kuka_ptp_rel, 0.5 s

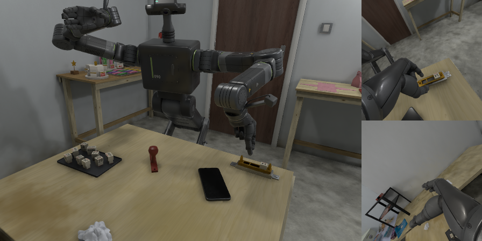R joints 121 47 -71 131 -140 86 -21, 512 -99 486, 72 68 -13, 69 -72 3, 96, tips 15 -12 123, 21 106 124, 4 106 125, -13 107 122, -28 104 102. L joints 113 57 -115 79 95 -113 -161, 456 478 91, 8 25 -96, 99 -11 6, 16, tips 16 -25 125, 15 -69 126, 6 -43 71, -10 -40 62, -21 -39 57. Torso joints 167. Camera 1159 487 439, -87 -32 -36, -36 93 3

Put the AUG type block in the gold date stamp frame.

R: PTP_REL {A1 -0.11, A2 0.01, A3 -0.07, A4 0.10, A5 -0.12, A6 0.02, A7 0.10}
L: PTP_REL {A1 1.72, A2 -8.13, A3 2.72, A4 3.29, A5 12.58, A6 5.03, A7 15.53}
L: GRIP(15.2)
L: SET_thumb({thumb_x -1.1, thumb_y -0.5, thumb_z 0.0})
L: SET_middle({middle_x 0.1, middle_y -0.5, middle_z 2.1})
L: SET_ring({ring_x 0.1, ring_y 0.2, ring_z 0.9})
L: SET_little({little_x 0.1, little_y 0.3, little_z 1.2})
